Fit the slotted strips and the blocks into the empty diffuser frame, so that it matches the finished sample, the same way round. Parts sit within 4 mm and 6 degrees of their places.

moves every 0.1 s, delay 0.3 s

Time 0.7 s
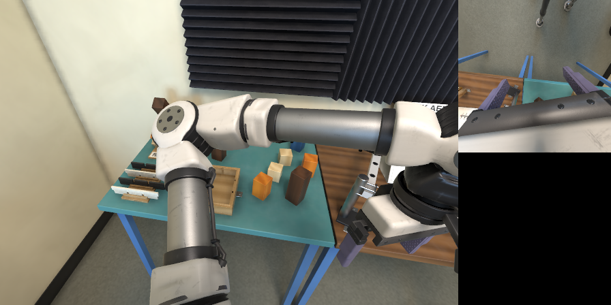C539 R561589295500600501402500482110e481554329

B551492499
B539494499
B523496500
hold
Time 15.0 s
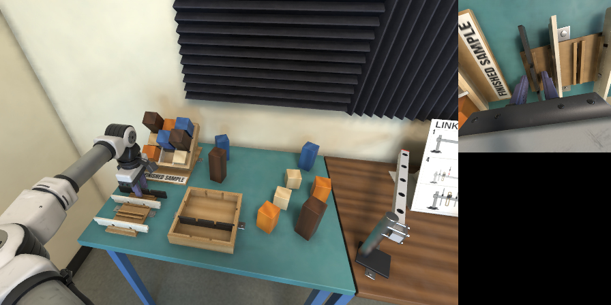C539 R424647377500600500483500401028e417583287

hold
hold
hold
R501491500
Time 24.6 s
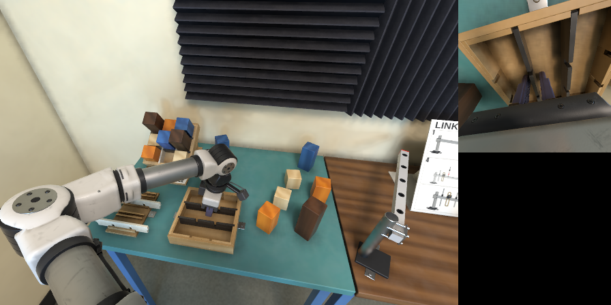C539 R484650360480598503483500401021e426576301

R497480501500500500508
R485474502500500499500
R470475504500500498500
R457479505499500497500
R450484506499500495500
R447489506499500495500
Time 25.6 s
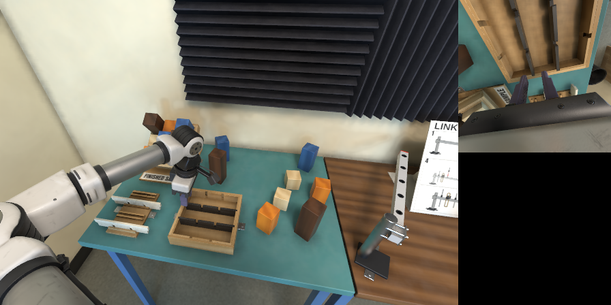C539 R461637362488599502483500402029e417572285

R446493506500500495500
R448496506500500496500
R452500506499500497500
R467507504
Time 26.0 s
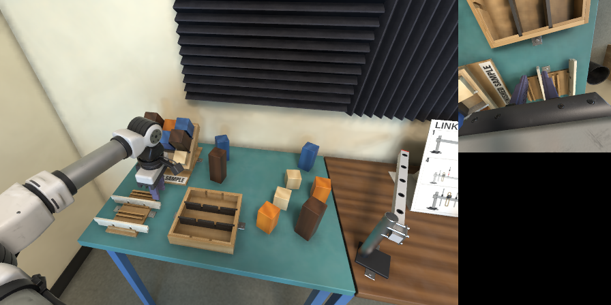C539 R442633364495600501482500402029e414573279

R483514502
R495512501500500500500
hold
hold
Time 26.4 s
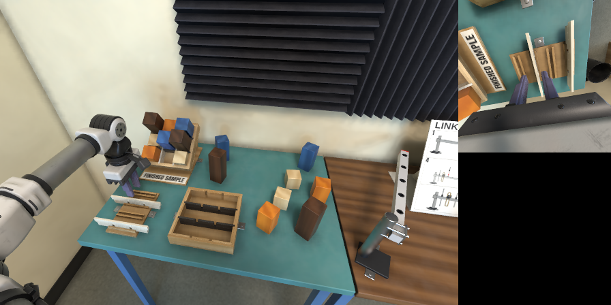C539 R424633366500600500483500402029e413575277

hold
hold
R501511499
R502521498
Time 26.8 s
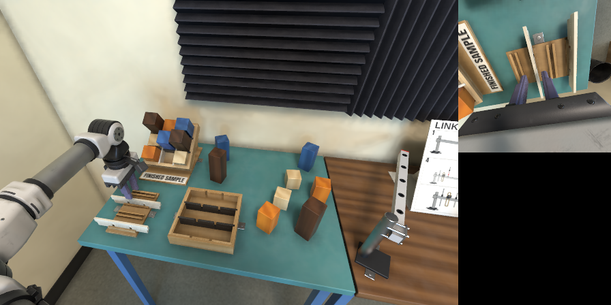C539 R422636367500600500483500402029e413576277

R502528498
R500525499500500500472
R500517499
R500509500
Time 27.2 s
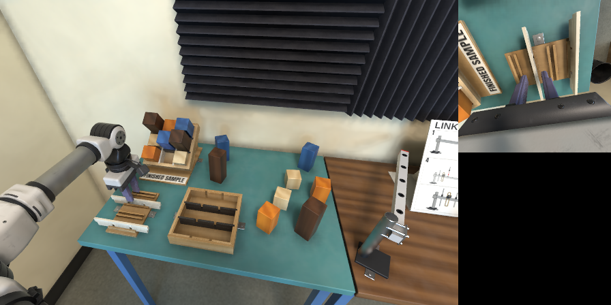C539 R423640366500600500483500402029e412578277

R500503500
hold
hold
R500500500
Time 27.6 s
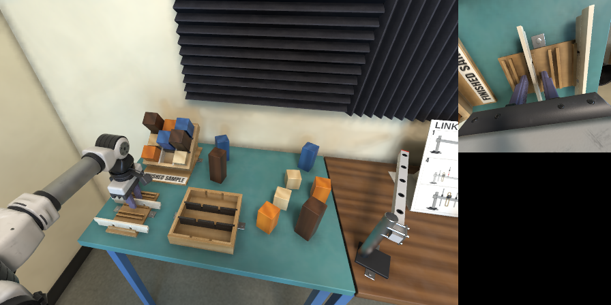C539 R423648366500600500483500402025e412582276

hold
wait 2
R502489499500499500500
R505480499500496500500
R512477497500490500500
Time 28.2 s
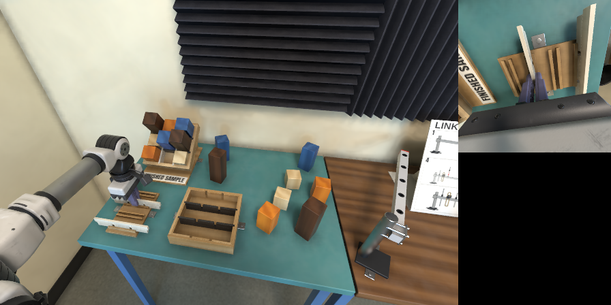C539 R423648366500600500483500402005e412582276

R519483496500485500500
R522487495500481500500
R522491495500480500500
R522493495500480499500
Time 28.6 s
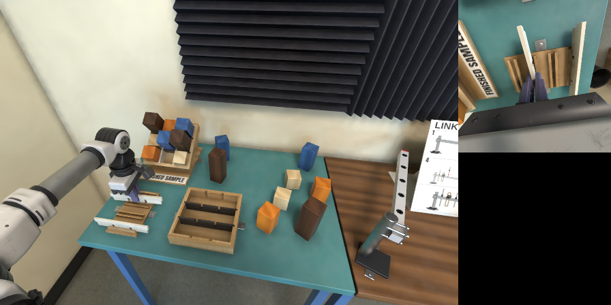C539 R427640365500600500495500400005e412578276

R522494495500480499500
R522495495500479499500
R523495495500479500500
R523496495500480500500e501501503
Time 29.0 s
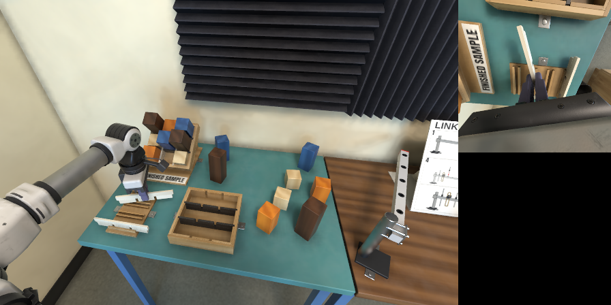C539 R436637363500600500522500403005e412576275

R523496495499480500500e501501503
R522498494499480499500e502499505
R522498494500480499500e502496504
R523498494500480500500e502496504
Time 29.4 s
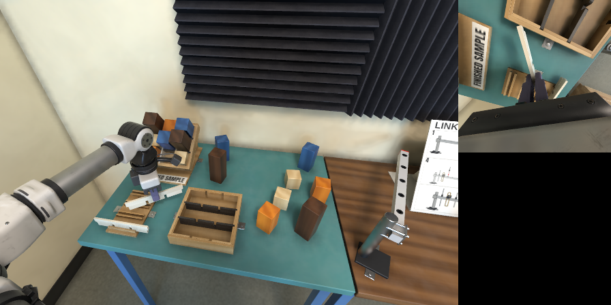C539 R443635361499600500546501411005e412575276

R523497495500479500500
R523497495500479500500
R522498495500480500500
R523498495499480500500
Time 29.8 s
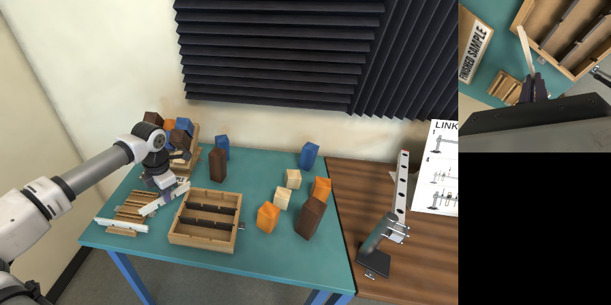C539 R454634359499600500571500430005e413573278

R523498495499480499500
R523499494500479499500
R523499494500479500500
R526500494500480500500
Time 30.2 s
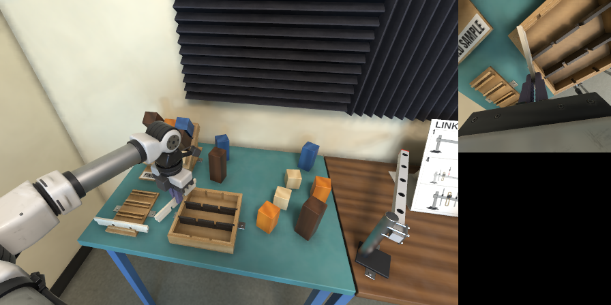C539 R462633357499600499586500450005e414572280

R527502494500483500500
R522509495500489500500
R514515497500495500500
R506512499
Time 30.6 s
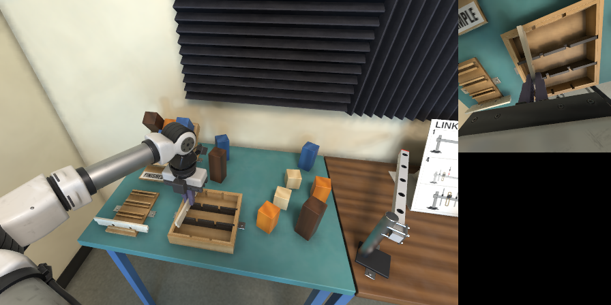C539 R472633355500600500597500476005e416570283

R502505500
R500500500
hold
hold
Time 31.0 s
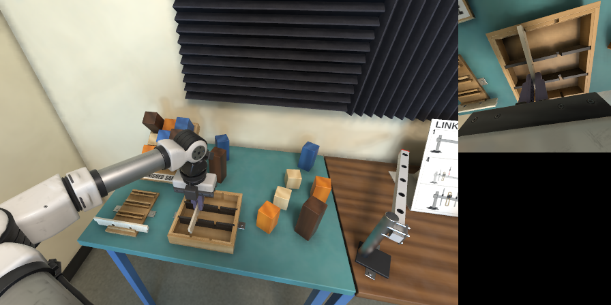C539 R477637354499600500598501483005e417571286

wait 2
R500505500499500500500
R499510500498500501500
R499512500497500501500
R499511500
R499508499
R500505500
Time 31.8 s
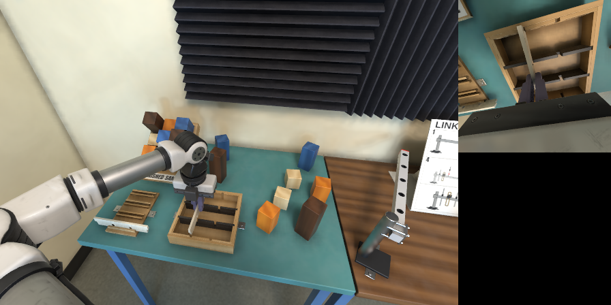C539 R476639354499600499598501482005e417572287

R502503500
R504503499e500505501
R503504500500500500500
R501503501501500499500
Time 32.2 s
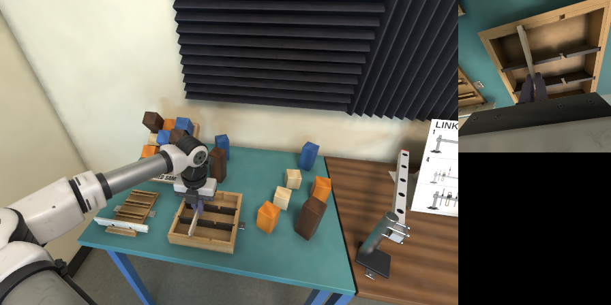C539 R476642354499600497598501482005e418574288

R498503502
R496504502
R498505501501500500500
R502505500
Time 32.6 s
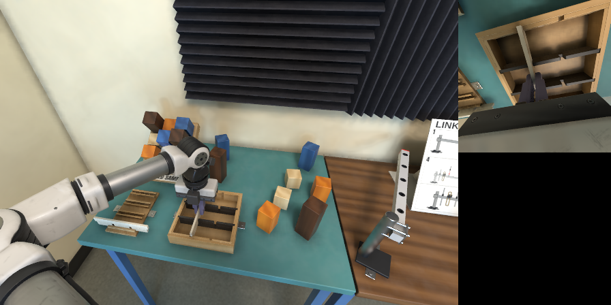C539 R477643354499600498599501483005e418575288

R502504500
hold
hold
hold
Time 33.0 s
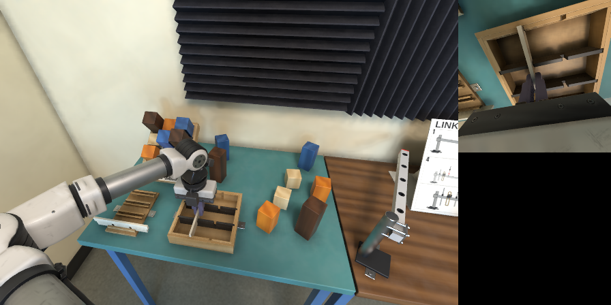C539 R477645354499600499599501483005e417576287

R500502500
R499505500
R499506500
R499505500501500500500
hold
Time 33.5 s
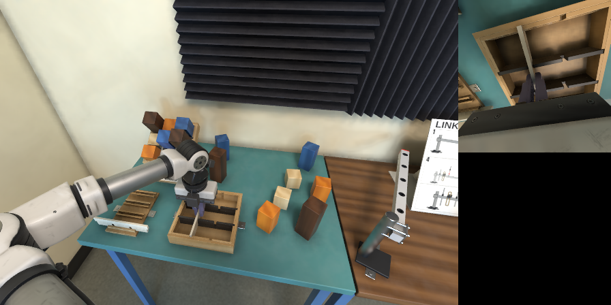C539 R477645354499600499599501483005e417576287

hold
R500501500
hold
hold
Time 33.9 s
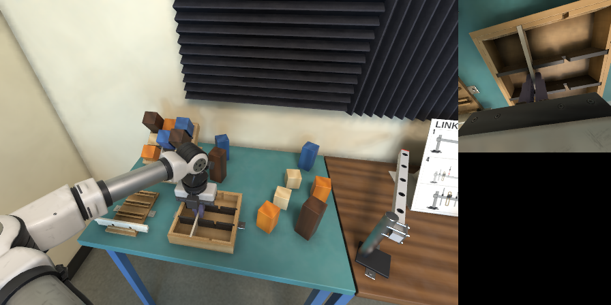C539 R477647354499600499598501483005e417577287

R500501500500500500515
hold
hold
hold
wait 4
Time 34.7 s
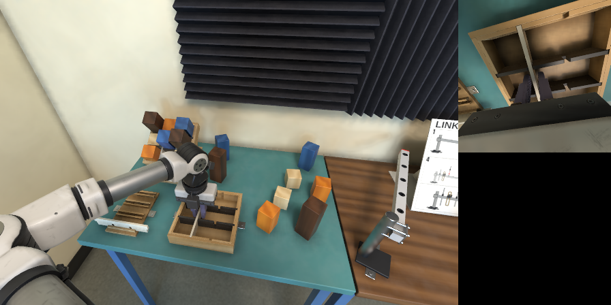C539 R477647354499600499598501483020e417577287

R500489500
R498478500500501500508
R487473498500507500500
R477478496500513500500
R472486496500517500500
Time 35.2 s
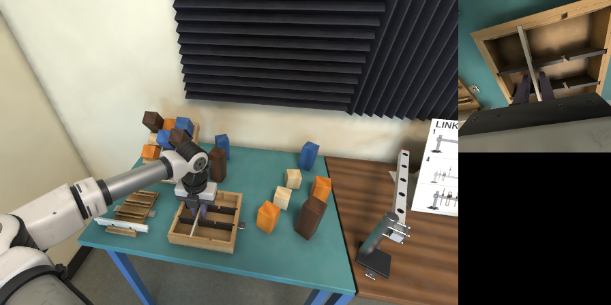C539 R476643354499600500598501482020e417575286

R475491497500520500500
R476495497500521500500
R476496496500521500500
R476496496500521500500
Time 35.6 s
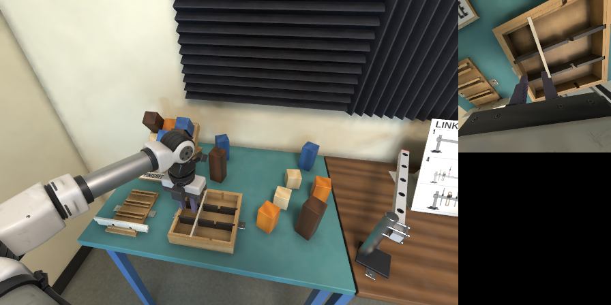C539 R467636352499600500592501462028e414572279

R476496496500521500500
R476496497500521500500
R476497496500521500500
R476497496500521501500
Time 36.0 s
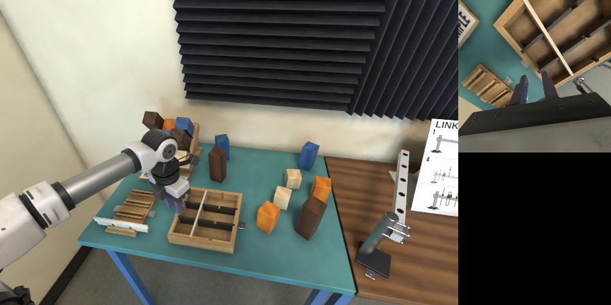C539 R457634351500600500577500436028e412571273

R476497496500521501500
R476497497500521500500
R476497497500521500500
R476498497500521500500
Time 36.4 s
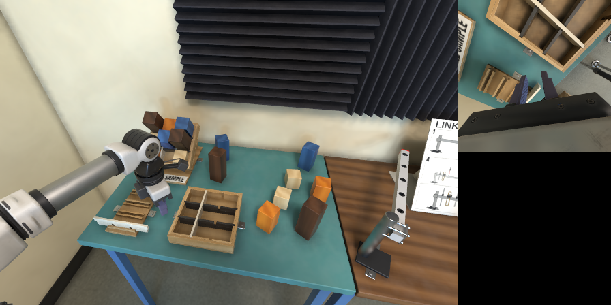C539 R448633349499600500556500417028e410571267

R476497497500521500500
R476498496500521500500
R475498496500521500500
R475498496500521500500
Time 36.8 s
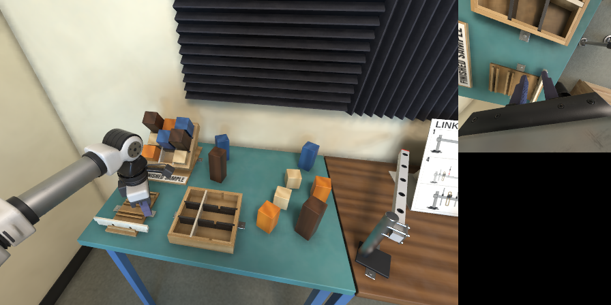C539 R439632348500600500533500405028e409572263

R475498497500520500500
R473499496501520501500
R471502496501518501500
R476509496500512500500
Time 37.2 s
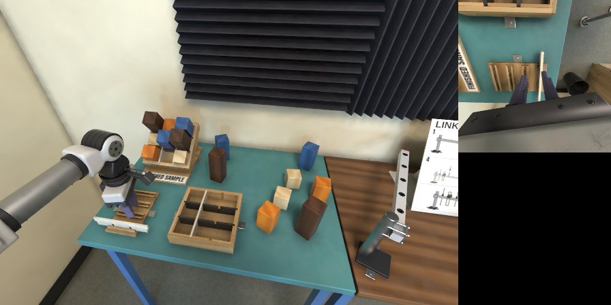C539 R428631346500600500501500400028e408573258

R485515498
R494512499500501500500
R498505500
hold
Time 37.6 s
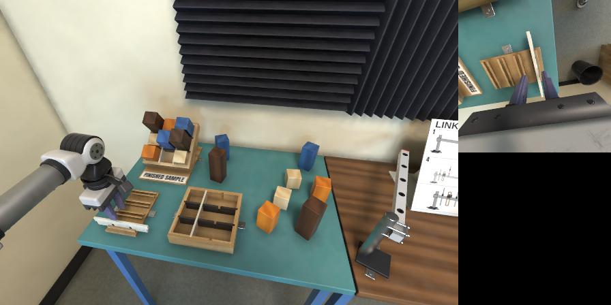C539 R419634345501600500483500401028e408575255

hold
hold
R500511499
R500522498
R501529498
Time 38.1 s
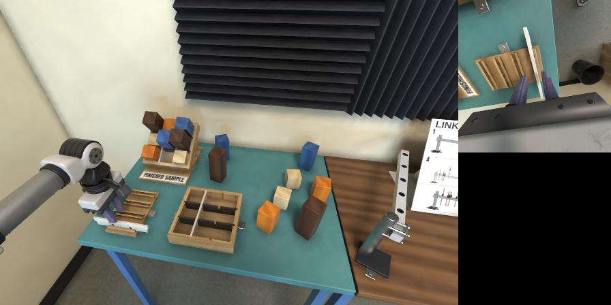C539 R418636345500600500483500401028e407575255

R500525499500501500472
R501517500
R500509500
hold
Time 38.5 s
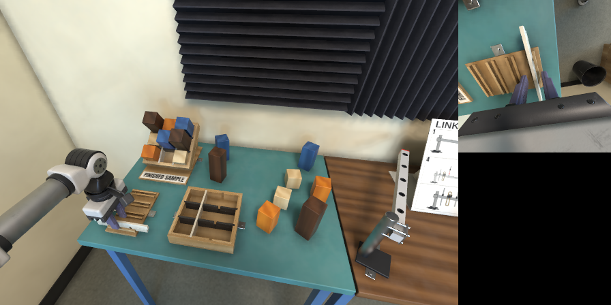C539 R419644344500600500483500401028e407579254

hold
hold
hold
hold
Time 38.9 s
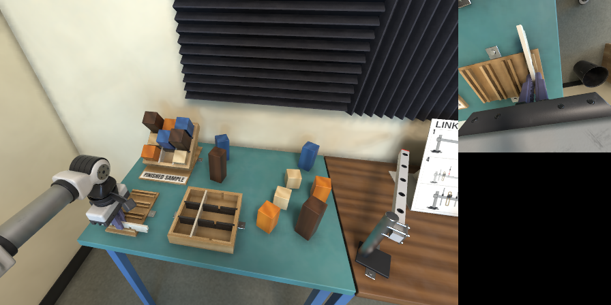C539 R419647344500600500482500402005e407581255

R501489500500499500500
R504478501500497500500
R512471501500491500500e500489502
R521473502500485500500
R527480503500481500500
R529487503499480500500
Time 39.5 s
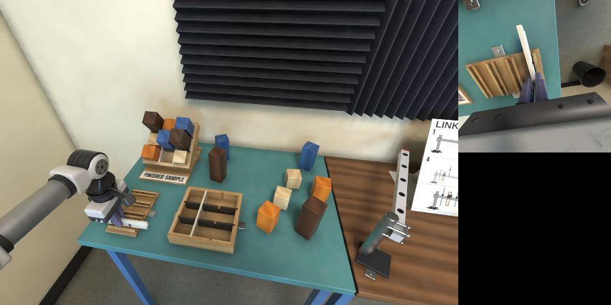C539 R420642344500600500485500401005e407579254

R530490503499479500500
R531493503500479500500
R531495502500479500500
R531496503500480499500
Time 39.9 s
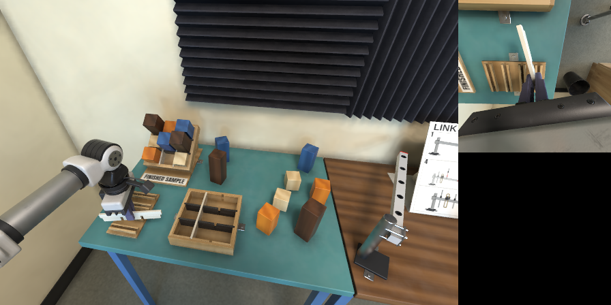C539 R430637345500600500511500401005e408578257

R531497503500479499500
R532498503500479499500
R532499503500479500500
R532499503500480500500
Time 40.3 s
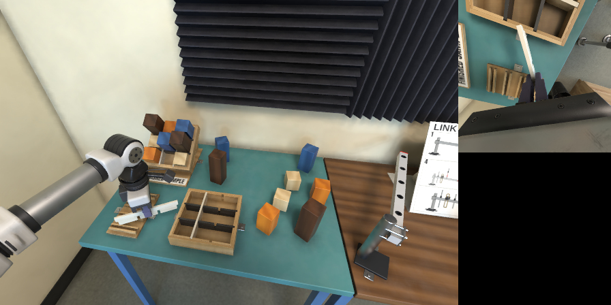C539 R442635347500600500539500408005e408575262

R531500503500480500500
R531500503500479499500
R531500503500479499500
R531499503500479500500
